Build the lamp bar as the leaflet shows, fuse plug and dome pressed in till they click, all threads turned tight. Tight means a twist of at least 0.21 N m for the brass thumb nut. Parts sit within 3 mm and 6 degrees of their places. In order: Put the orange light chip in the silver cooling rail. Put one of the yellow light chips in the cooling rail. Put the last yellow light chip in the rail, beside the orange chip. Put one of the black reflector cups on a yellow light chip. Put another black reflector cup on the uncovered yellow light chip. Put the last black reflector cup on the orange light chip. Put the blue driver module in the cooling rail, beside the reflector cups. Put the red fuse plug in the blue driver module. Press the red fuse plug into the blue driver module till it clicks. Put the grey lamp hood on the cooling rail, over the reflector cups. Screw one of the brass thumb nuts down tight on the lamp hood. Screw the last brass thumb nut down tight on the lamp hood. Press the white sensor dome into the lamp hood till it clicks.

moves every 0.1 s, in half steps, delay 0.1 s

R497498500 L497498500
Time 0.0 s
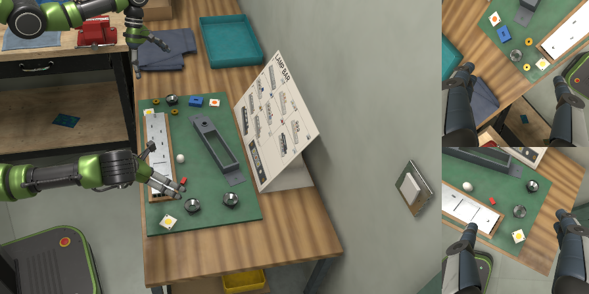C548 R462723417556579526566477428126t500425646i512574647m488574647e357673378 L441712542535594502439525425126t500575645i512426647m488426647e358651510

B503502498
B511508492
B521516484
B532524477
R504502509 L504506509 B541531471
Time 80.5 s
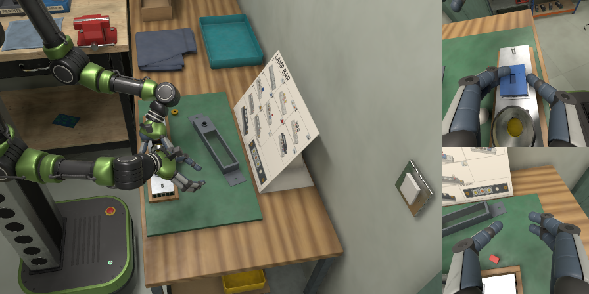C548 R486732429581557509511500401039t500472645i512528646m488528646e357702419 L453749452520558421403521491038t500529645i512481644m488467647e376701519

R495488504500502503500t500501500i500498500m500498500 L497468502t500506500i500487502m500499499
R491482511497506510500t500503500i500498500m500498500 L498434511501496502500i500492501
R485478521494510519500t500499501i500501501m500501501 L501404529500486503500m500502500
R476480532490514530500i500500501m500500501 L507398567498464504500
R471482541488518538500 L510412606497444507500
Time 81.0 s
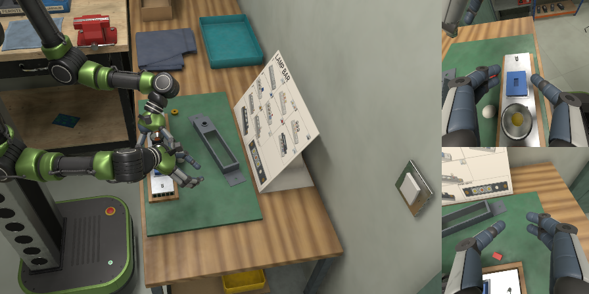C548 R484730431576564504507498400036t500474645i512527647m488527647e357702418 L454736456525559423403520484051t500535645i512468646m488466646e373701520

R465490550486524545500t500499500 L512444639494426509500i500499500
R461500555485526551500 L515468657493416510500
R462524553488526551500 L517488663491410509500
R467546546490524547500 L518496665490410507500
R473568534493520537500 L520498664489408505500
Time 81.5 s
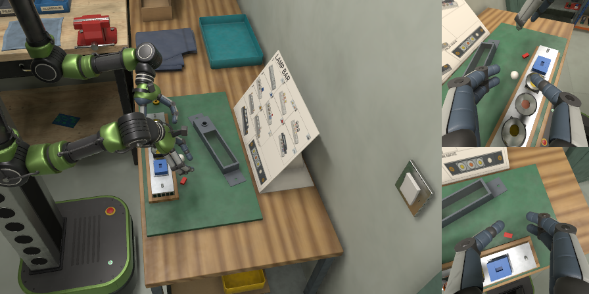C548 R477732441551585487492489401037t500473645i512526647m488526647e365703415 L458728486559559444425512435051t500535645i512467646m488466647e353704525

R480578524496514525500 L520500664489408505500
R488576514498508514500 L520500664490408503500
R492568506500504507500 L522500662490408503500
R495554504 L521502658490410500500
R496542501 L520506651490416500500
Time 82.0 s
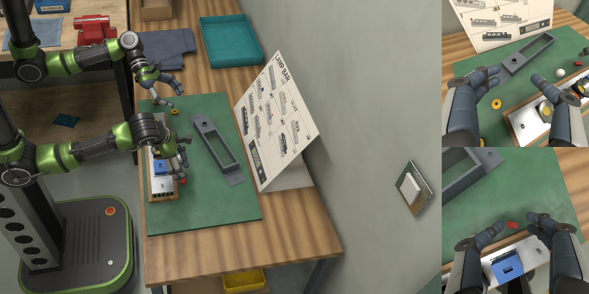C548 R474747444539590482487486402037t500473645i512526647m488526647e367704415 L463728520580558484478504402051t500535645i512467646m488466647e340703521

R498528501 L517516619493432497500
R499518498 L511524583496452498500
R500508500500500500500 L506524545499472498500
L501516522
R497500500
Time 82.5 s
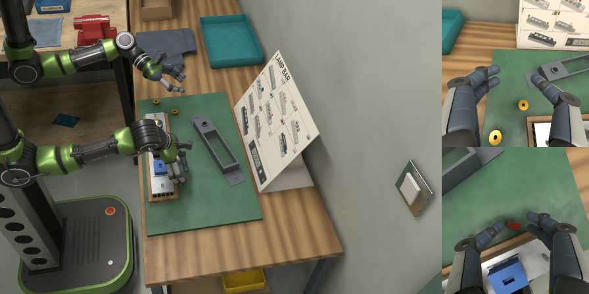C548 R474751444539590482487486402037t500473645i512526647m488526647e367703415 L466732537581557509511500401051t500535645i512467646m488466647e338702519

hold
L500500500500500500500
L499500498
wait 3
R498506501
R498514501
R498526501
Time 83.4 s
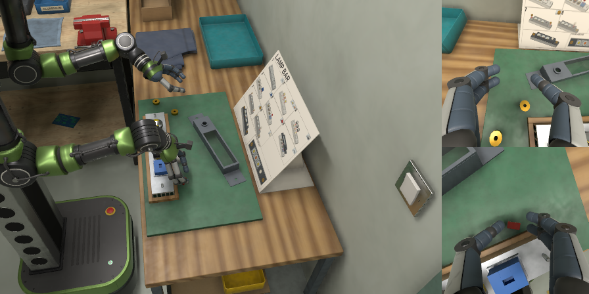C548 R474752444539590482487486402037t500473645i512526647m488526647e367703415 L466732537581557509511500401051t500535645i512467646m488466647e338702519

R497534500
R497530500
R497520500
hold
hold
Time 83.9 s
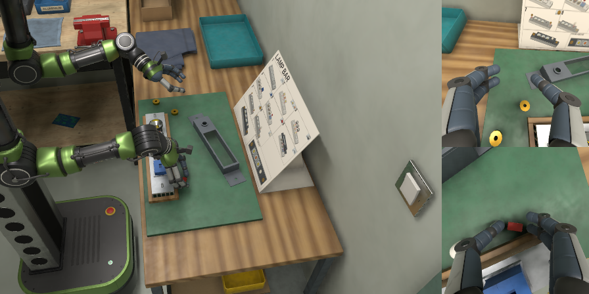C548 R474757444539590482487486402037t500473645i512526647m488526647e366703415 L466733537581557509511500401051t500535645i512467646m488466647e338702519

hold
hold
Rt500508500i500505500m500490500
R497500500
hold
hold
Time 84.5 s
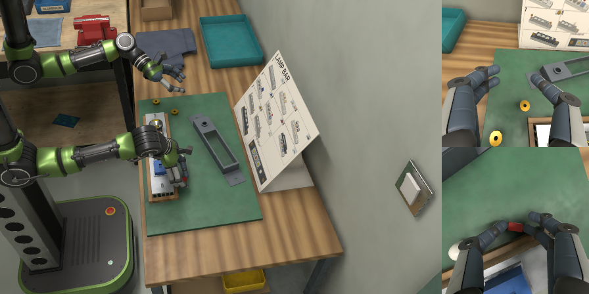C548 R474757444539590482487486402028t500479646i512530647m488519647e366703415 L466732537581557509511500401051t500535645i512467646m488466647e338702519

Rt500503500m500496499
Rt500504500m500494498
Rt500505499m500492497
Rt500506499m500490497
Rt500506498m500489496
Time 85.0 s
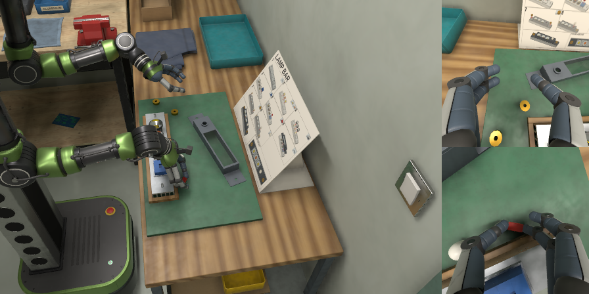C548 R474757445539590482487486402027t500481646i512531647m488518647e366703415 L466733537581557509511500401051t500535645i512467646m488466647e338702519

Rm500488496
hold
hold
R500488500
R504476499
R528464494
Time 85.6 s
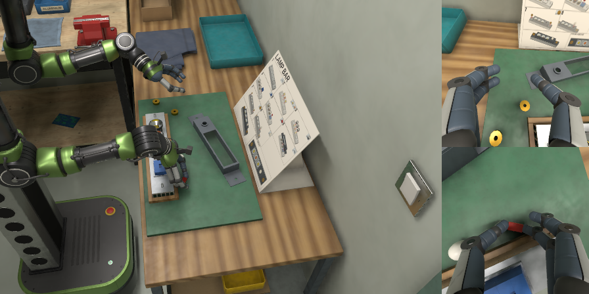C548 R474757445539590482487486402027t500480646i512531647m488517647e367703415 L466733537581557509511500401051t500535645i512467646m488466647e338702519

R552464490
R567480486
R565496487498500501500
R546508491
R524508495
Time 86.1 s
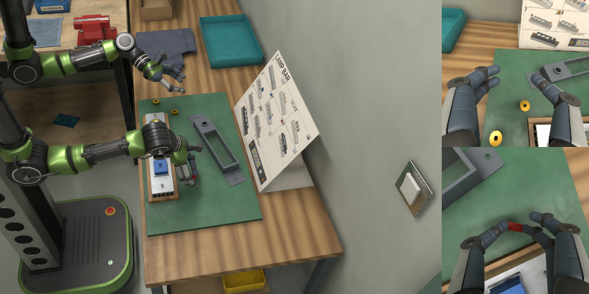C548 R484753443538591482487485402027t500480646i512531647m488517647e377704417 L466733537581558509511500401051t500535645i512467646m488466647e338702519

hold
hold
hold
hold
hold
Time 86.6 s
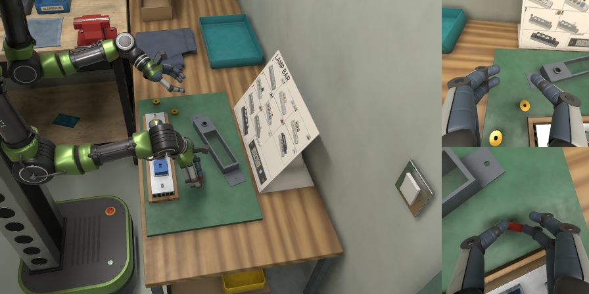C548 R486754442538590481487485402027t500480646i512531647m488517647e378704417 L466732537581557509511500401051t500535645i512467646m488466647e338702519

R499502498502498499500
R499504498505492496500
R498508497505490496500
R498510497
R499512498
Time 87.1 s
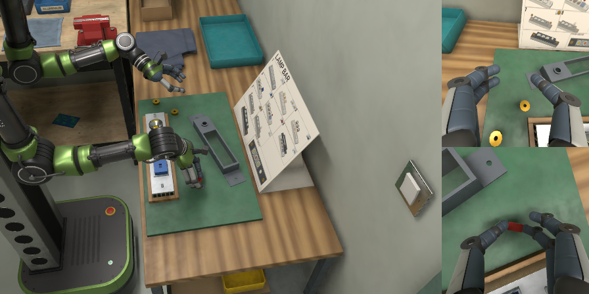C548 R486755442540590485491487401027t500480646i512531647m488517647e377704417 L466732537581557509511500401051t500535645i512467646m488466647e338702519

R497512500500498500500
R498512501
R498512501
hold
hold
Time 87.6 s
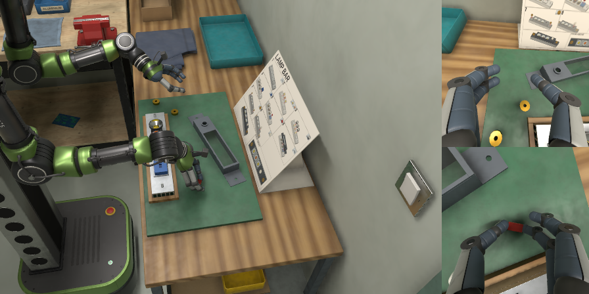C548 R486757442540590485492487401027t500480646i512531647m488517647e377704417 L466733537581557509511500401051t500535645i512467646m488466647e338702519

R497502500
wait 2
Rt500501500m500499500
Rt500499500m500499500
Rt500498500i500502500m500501500
Rt500497500i500503500m500502500
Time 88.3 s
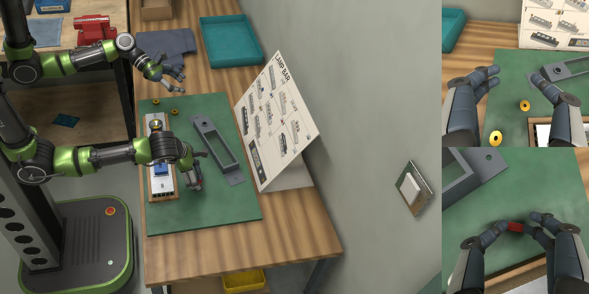C548 R486757442540590485492487401029t500479646i512531647m488519647e377704417 L466733537581557509511500401051t500535645i512467646m488466647e338702519

Rt500496500i500505500m500504500
Rt500492500m500508500
Rt500491500i500500499
Rt500491500i500496499m500504499
R498494501t500492501i500494500
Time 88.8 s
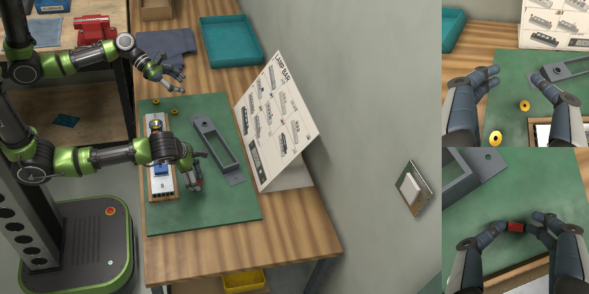C548 R486758442540590485492487401039t500474645i512534646m488526647e377704417 L466732537581557509511500401051t500535645i512467646m488466647e338702519

R498484501t500494501i500493501
R498468501497502490500i500495500
R496450501490504473500t500501500
R491452501483506453500t500503500i500498500
R488468504474508437500t500504500
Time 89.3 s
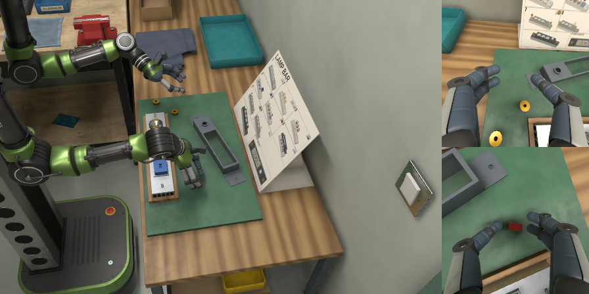C548 R486752442550585481489484402040t500470646i512527646m488526646e372704416 L466733537581558509511500401051t500535645i512467646m488466647e338702519

R488488504474508437500
R491504504478504449500
R495510504486502468500
R497510502
R498506501
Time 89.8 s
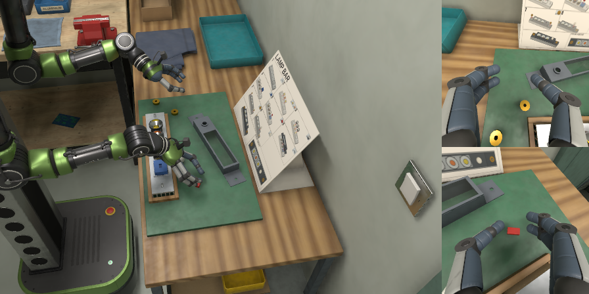C548 R485751443572562468479476405037t500473646i512526647m488526646e361703412 L466732537581557509511500401051t500535645i512467646m488466647e338702519

R497502500500500497500
hold
R497500500
hold
hold
R499506498500496500500
